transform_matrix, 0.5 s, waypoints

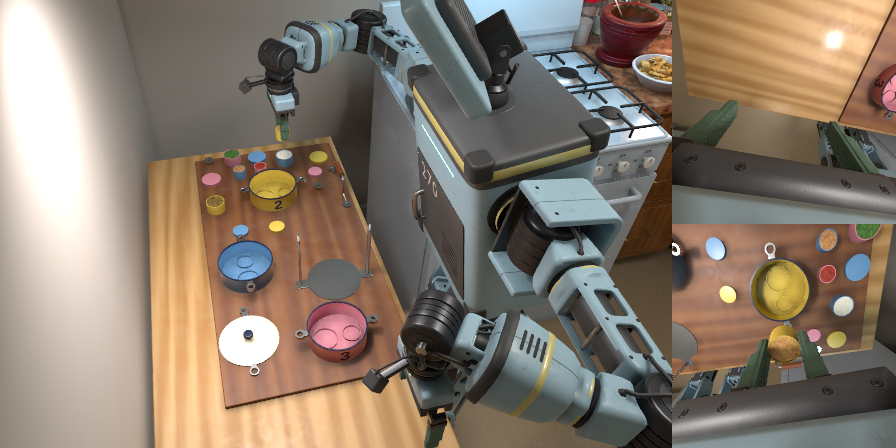R 350 -422 228, 1 0 -100, 7 -100 0, 35. L 277 420 266, -1 0 -100, 0 -100 0, 110. Base. Camera 514 839 1097, -17 -70 -69, -97 23 0
right matrix: 0.997 0.073 0.006 0.350 0.073 -0.997 0.003 -0.422 0.006 -0.003 -1.000 0.228; gripper: 0.035
left matrix: 1.000 -0.004 -0.010 0.277 -0.004 -1.000 0.003 0.420 -0.010 -0.003 -1.000 0.266; gripper: 0.110
base: 0.000 0.000 0.000

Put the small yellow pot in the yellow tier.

right matrix: 0.998 0.064 0.005 0.349 0.064 -0.998 0.011 -0.423 0.006 -0.011 -1.000 0.099; gripper: 0.031
left matrix: 1.000 -0.004 -0.009 0.277 -0.004 -1.000 0.003 0.420 -0.009 -0.003 -1.000 0.266
